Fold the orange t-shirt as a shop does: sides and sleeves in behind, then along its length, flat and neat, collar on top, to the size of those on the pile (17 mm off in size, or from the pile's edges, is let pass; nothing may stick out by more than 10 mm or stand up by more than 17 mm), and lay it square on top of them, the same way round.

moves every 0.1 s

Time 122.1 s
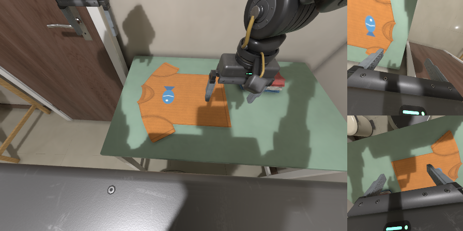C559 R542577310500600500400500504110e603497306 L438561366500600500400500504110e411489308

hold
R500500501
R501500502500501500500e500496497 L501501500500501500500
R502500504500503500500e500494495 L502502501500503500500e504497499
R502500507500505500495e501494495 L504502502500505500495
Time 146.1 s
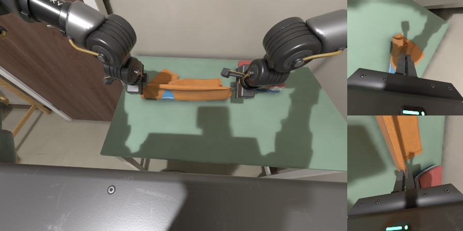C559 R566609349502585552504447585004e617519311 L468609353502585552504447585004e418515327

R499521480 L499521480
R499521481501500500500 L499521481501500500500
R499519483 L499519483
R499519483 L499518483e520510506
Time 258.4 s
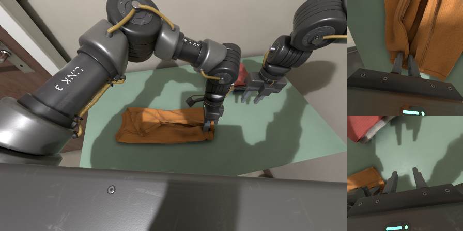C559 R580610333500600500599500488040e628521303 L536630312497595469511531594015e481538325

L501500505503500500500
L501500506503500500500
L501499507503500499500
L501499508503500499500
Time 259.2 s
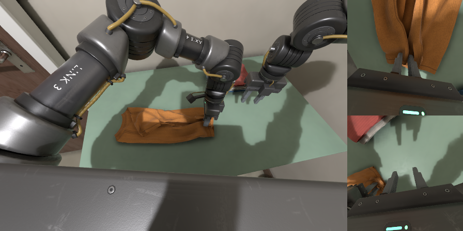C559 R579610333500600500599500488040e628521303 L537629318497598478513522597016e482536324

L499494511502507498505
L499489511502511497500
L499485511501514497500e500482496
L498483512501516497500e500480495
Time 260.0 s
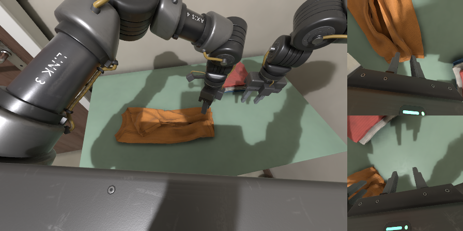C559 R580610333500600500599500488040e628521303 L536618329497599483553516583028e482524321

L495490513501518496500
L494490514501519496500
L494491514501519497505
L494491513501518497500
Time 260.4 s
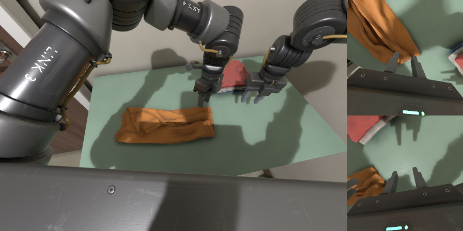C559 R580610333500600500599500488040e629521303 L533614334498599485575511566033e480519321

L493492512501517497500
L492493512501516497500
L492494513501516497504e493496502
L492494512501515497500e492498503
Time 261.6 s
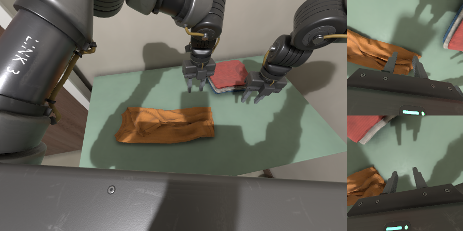C559 R580610333500600500599500488040e628521303 L525609346501599488599501517040e473514322

L496499505500504499500
L497499503500503499500
L498499502500502499500
hold
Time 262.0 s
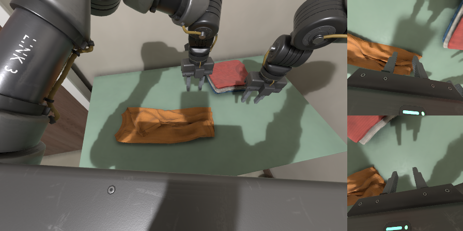C559 R580610333500600500599500488040e628521303 L524608348502599487599500512040e472514322

hold
hold
B496500495
B486500481
R501499498 L501499498 B475501464
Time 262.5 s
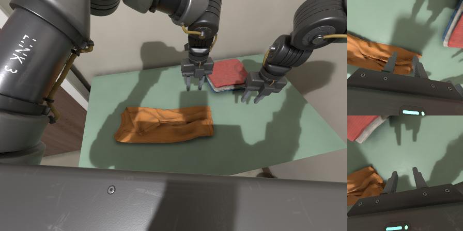C559 R580610333500600499599500488040e629521302 L524609347502599487599499512040e472514321

R502498495501500500500 B469501454
R502498495 L503498496 B470501458
B481501474
L497502504500500500500
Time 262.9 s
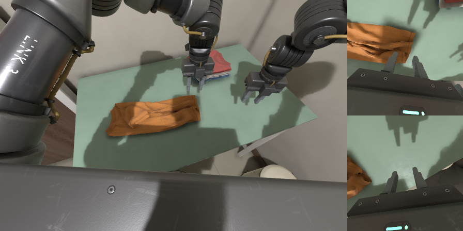C559 R579609334500600501599500488040e628521305 L524608349501599488599500512040e471514324

R496502507 L496503506
R498502505
hold
L501497496
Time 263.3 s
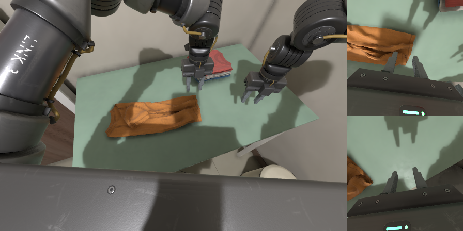C559 R580610333500600500599500488040e629521303 L524609348502599488599500512040e472514322

hold
hold
hold
hold
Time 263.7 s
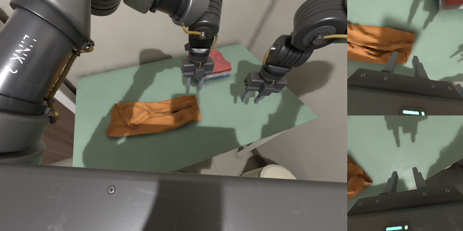C559 R580610333500600500599500488040e629521303 L524608348502599488599500512040e472514322

hold
R499499499 L500500500
R497500499e497494500 L500502501
R494500499501499500500e495491501 L501504502e501508503
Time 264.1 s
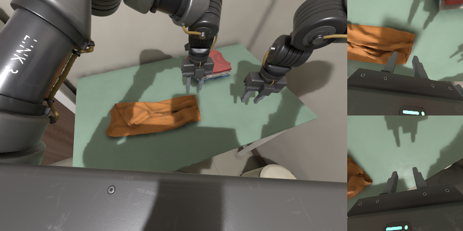C559 R579610333500600500599500488040e628520303 L524609348502599488599500512040e472514322

R491500498e494492501 L501505502e502510505
R488500496502498501500e493495503 L501507502
R486500496502498501500 L502509503500500501500
R484500496502497501500 L503510504
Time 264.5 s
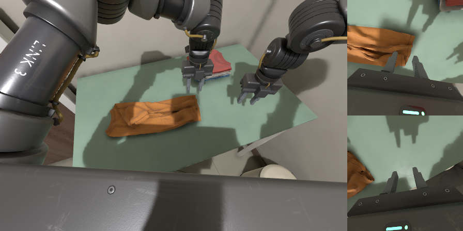C559 R575610332499600502600501491040e625517304 L525612349501599488599500512040e474518323

R482501496502497501500 L503510504
R480502495503497501500 L503511504499501501500e507515502
R478502495503497501500 L502512504e508517502
R477503495503497501500 L503513504
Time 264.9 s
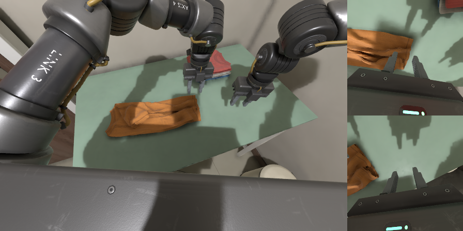C559 R567610330498600506600502495040e621517308 L526616351500599487599502511040e477524324

R476503496504497501500 L503512505500500501500
R476503496504496502500 L503511505
R475504496504496502500 L503511505
R475505497504496501500 L502510504e508514500
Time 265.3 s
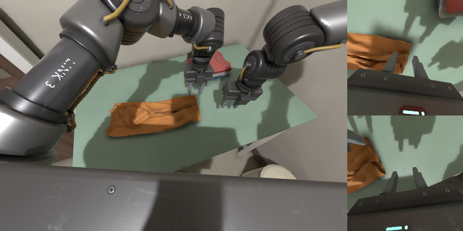C559 R556612328495599511600505500040e614518312 L527621353499599487599503511040e480528324

R474506498504496501500 L502509503500500501500e507515500
R475506498504496501500e481509514 L501507503
R476506497504496502500e481508512 L502506502
R477506498504496502500 L501504502
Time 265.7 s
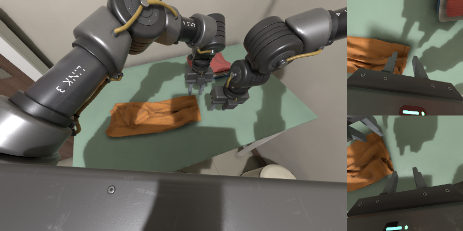C559 R546614327493598517600506506040e606520318 L528624354498599486599503511040e483533323

R478506498503496501500 L501503501
R478507499502497501500
R479508501
R481509501
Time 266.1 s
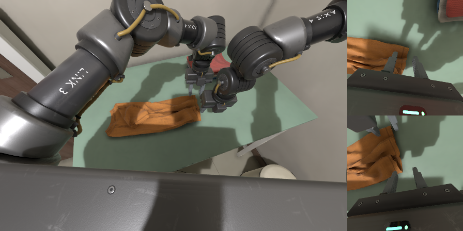C559 R537618327491598520599507511040e597523322 L528625355498599486599503511040e484534323

R482509501
R484510501
R486510502
R488509502
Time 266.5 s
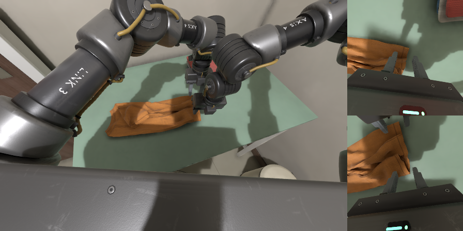C559 R530622327491598520599507511040e589526325 L528625355498599487599503511040e484534323

R489508502
R491507502
R493505502
R495504501
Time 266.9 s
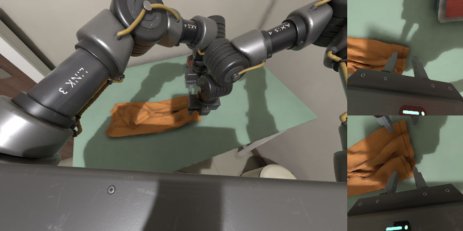C559 R526625328491598520599507511040e585529327 L528625355498599487599503511040e484534323

hold
R499501500
hold
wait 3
R500501500 L500501499
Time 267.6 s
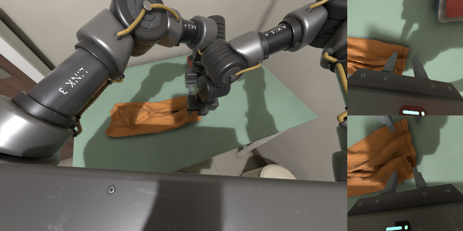C559 R525625328491598520599507511040e584530327 L528625355498599487599503511040e484534323

hold
R500502499 L500502499
R500503499 L500502499
R501504499500500501500 L500503499
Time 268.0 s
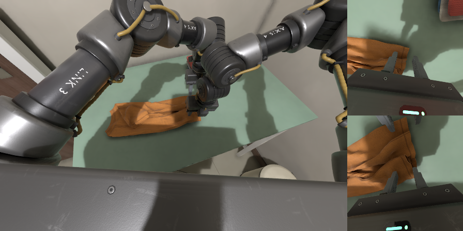C559 R525627328490598520599508511040e584530327 L528626354498599486599503511040e483534323

R501504500 L500503499
R501504500500500501500 L501503499
R501504499500500501500 L501504499
R501505499500500501500 L500504499
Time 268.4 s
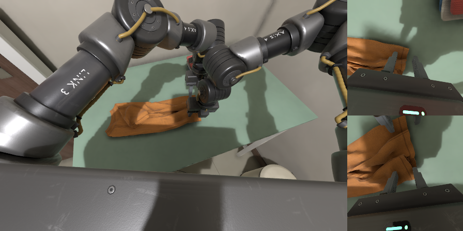C559 R526628328489597520599509511040e586532327 L528628354498599487599503511040e484535324

R502504499 L500504500
R503503500 L500505500
R504503500 L500505500
R505503500 L500504500
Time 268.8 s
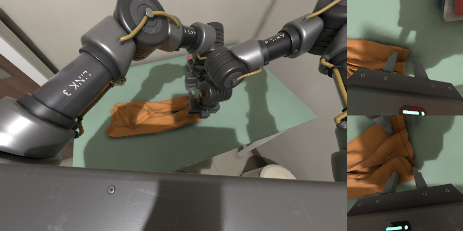C559 R527630328489597520599509511040e587534327 L528630354498599486599503511040e484537324

R506503501 L500504500
R506502501 L500505499
R504503500 L500504500
R503503500 L500504500
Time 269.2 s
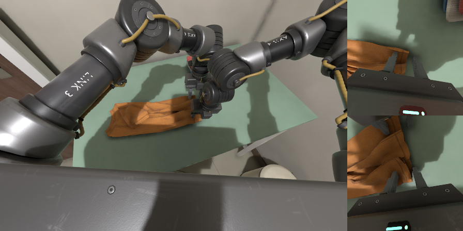C559 R529631328488597520599510511040e590535327 L528631354498599486599503511040e484538324

R502503500e502501500 L500503500
R502503500e501501500 L500503499
R502503500e501500500 L500503500
R501503500
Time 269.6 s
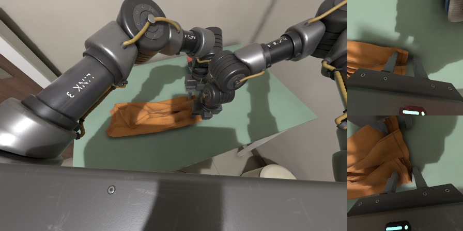C559 R530632328488597520599510511040e590536327 L528633354498599487599503511041e484539324

R501502500 L500502500e501505499
R501502500 Le500505500
hold
hold
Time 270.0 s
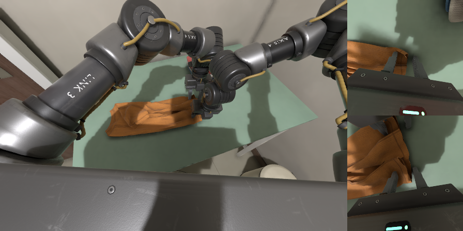C559 R530632328488597520599510511040e591536327 L528633354498599487599504511041e484540324

L500501500499500500500
hold
hold
hold
R500502500500500500497 L499501500500500500497
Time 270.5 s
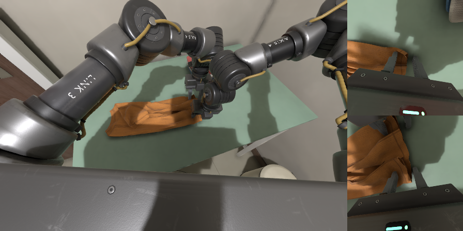C559 R530632328488597520599510511040e591536327 L528633354498599486599504511040e485540324

R499502500500500500493 L499501500500500500493
R499502500 L498501500
R499502500500500499494 L498501500500500500492
R499502500 L498501500
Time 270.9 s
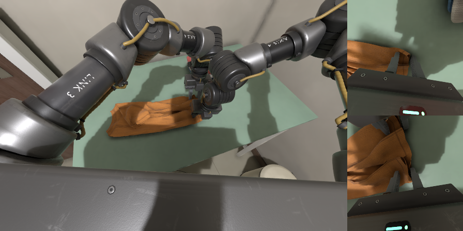C559 R530632328488597520599510511028e591536327 L528633354497599486599504511030e484540324

R499503500500500499496 L499501500500500499494
R499503500 L498501500
R499503500500500499496 L498501500500500500496
R499503500
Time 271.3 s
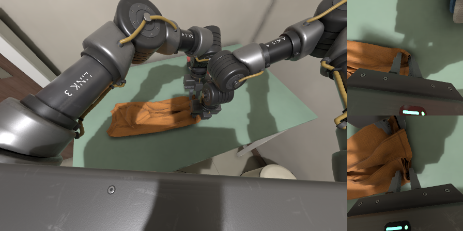C559 R529632328488597520599510511022e590536327 L527633354498599486599504511020e483540325

R499503500500500500495 L499501500500500500497
R498503500 L498501500
R499503500499500499494 L498501501500500500495
R499503500 L498501501
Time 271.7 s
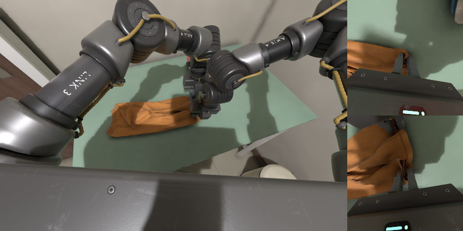C559 R528632328488597520599510511013e589536328 L526633354498599486599504511013e482539325

R499503500500500499496 L498501500500500500497
R499503500 L498501500
R499503500500500500496 L498502500499500500497
R498503500 L498501500
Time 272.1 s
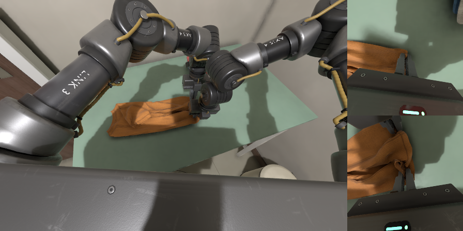C559 R528632328488597520599510511006e588535328 L526633354498599486599504511005e481539326

L498501500
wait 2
L499502501
hold
R499504500
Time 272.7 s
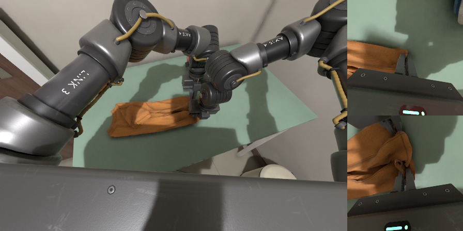C559 R527632328488597520599510511006e588535328 L525633354498599486599504511005e481539326

hold
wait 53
R499503500499500499500 L499501501
R499502500 L499500501500500499500
R499500500500499498500 L499498501
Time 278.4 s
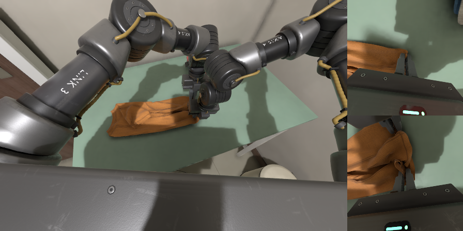C559 R527631328489597520599509511006e587535328 L525632354498599486599503511004e480539326

R499498500 L499496501
R499496499500499497500 L500493501500499499495
R500494499501499496490 L501492501501499498500
R500492500501499496500 L501491501501499498500
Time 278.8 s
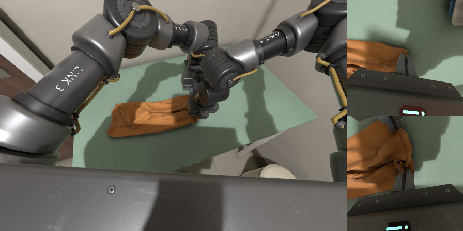C559 R527629328493598520599505513006e583533328 L525630354500599487599501512004e478537327

R500491500 L500491501500499498500
R501490499500499498500 L501490502
R502490499500499498500 L501489502500499499500
R502490499500499498500 L501489503500499499500
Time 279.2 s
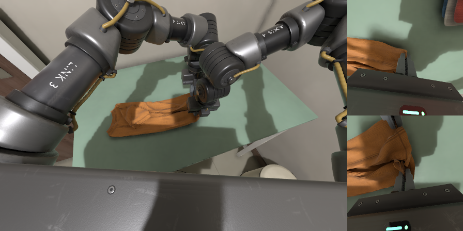C559 R528625328495598520599502514005e582529327 L525625355502599487599499513003e476534327

R502491498500499497500 L501490503500499499500
R503491499 L501490503500499499500
R503491499500499498500 L501490503500499499500
R503492499500499498500 L501491503500499499500
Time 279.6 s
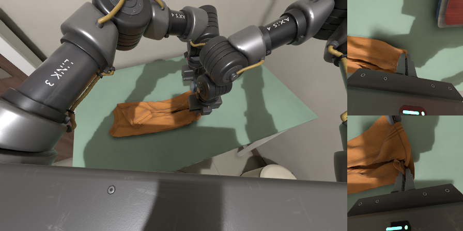C559 R529622327498598520599499515005e581525326 L526621356504599487599498515003e476532327

R503493499 L501492503500499499500
R502494499500500499500 L501494503
R502495499500500499500 L501495503500499499500
R502497499 L501497501
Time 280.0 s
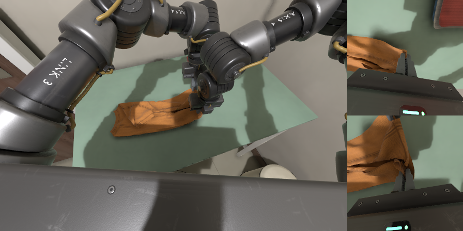C559 R530619327499598521599497516005e581522326 L526619357505599486599497516003e476531326

R501498500501499499500 L500497501
hold
hold
hold
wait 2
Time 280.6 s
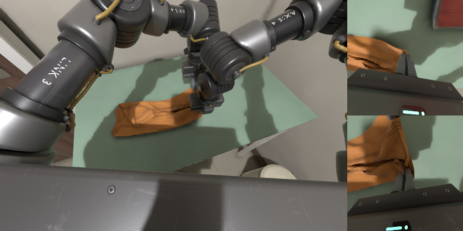C559 R530619327500598521599497516005e581522325 L526618358505599487599497516003e476530326

hold
Le499494499
R500499499
L500499500
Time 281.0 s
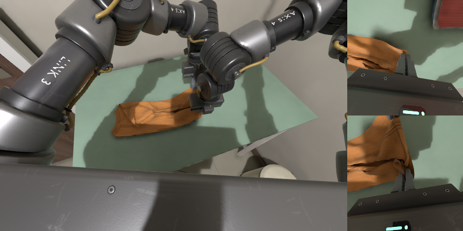C559 R530619327500598521599497516005e581522326 L526618358505599487599497516003e476529326

R501497500 L501498500
R501495500 L501495501501500499500
R502493500500500499500 L502492501
R503491500 L502490501
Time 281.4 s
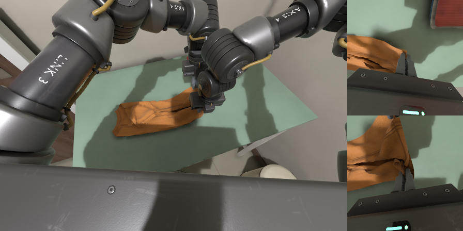C559 R531617327500598522599496516005e581520325 L527616358506599487599496516003e476528326

R503489500500500499500e501487495 L502488501500499499500
R504487499500500498500 L502486502
R504485499 L502485503500500499500
R503483500500499498500 L503483503500500498500
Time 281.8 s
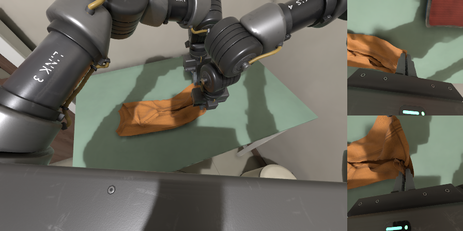C559 R532611327502598522598494517005e582515323 L528610359508599487598495516003e476525325

R504482500 L503481502
R504481500500499498500 L503480502500499498500
R503480499 L502479501
R502478500500500498500e500476488 L502478501
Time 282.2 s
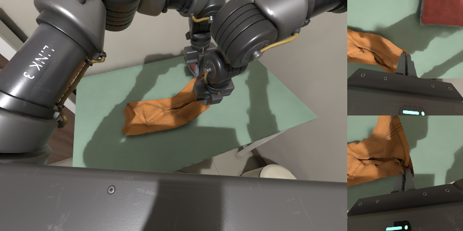C559 R534603327504598522598492518005e584508320 L529602359510599488598492518003e476520323

R502478500e499471484 L502478501501500499500
R502478500e501474484 L502478501
R501479499e505481487 L501478500
R501479500e506485489 L501478501
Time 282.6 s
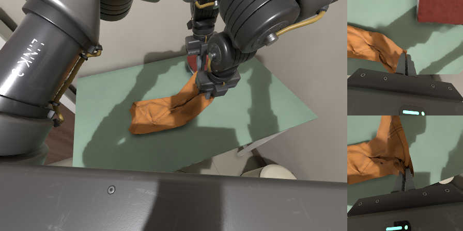C559 R534594327504597522598491518005e585498314 L530592360511599488598491517003e476515321

R501479500e506486489 L501479501
R501480500e505487490 L501479500
R501481499e505488490 L501481500
R501482500e504489491 L500482500
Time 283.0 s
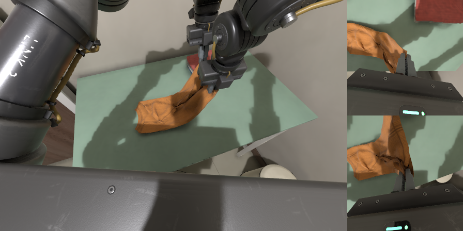C559 R535586327505597522598491518005e587493309 L530584360511599488598491517003e478511318

R501484500e504490491 L500484500
R500486500 L500485500e502489493
R500487500 L500487500
R500489499 L500488500
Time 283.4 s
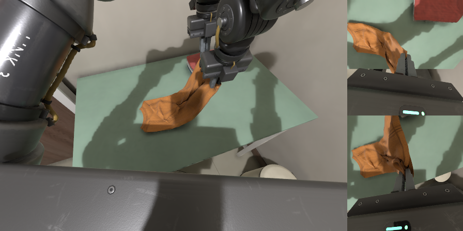C559 R535580327505597522598491518005e588489306 L530578360511599488598491517003e479507315

R500491499 L500491500
R500494500 L500494500e500494497
R500497501 L500496501e498495498
R500499500 Le498497499
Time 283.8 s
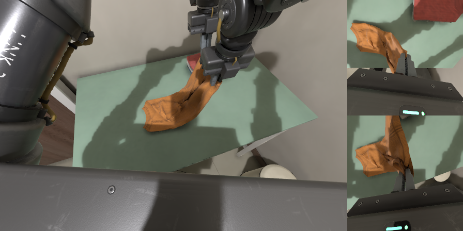C559 R535578327505597522598491518005e589488304 L530576360511599488598492517003e480505314

hold
hold
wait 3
R499500500 L499500499
L499501499
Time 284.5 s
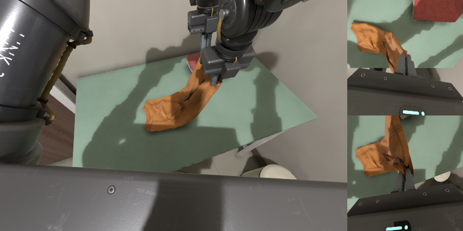C559 R535578327505597522598491518005e589488304 L530576360511599488598491517003e479504314

R498501499 L497501499
R497502498 L496502499500499500500
R495503498500499500500 L494503499
R494503498 L493503498
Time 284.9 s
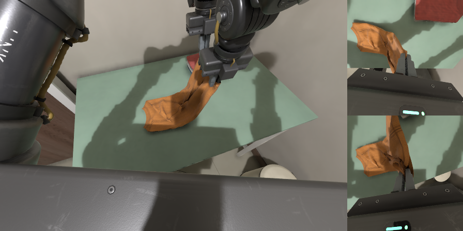C559 R534578326504597522598491518005e587488305 L528577359511599488598492518003e477504315

R493504498 L492504498500499500500
R493505497500499500500 L491505498
R492505497 L489506497500499500500
R491506497500499500500 L488506497500499500500
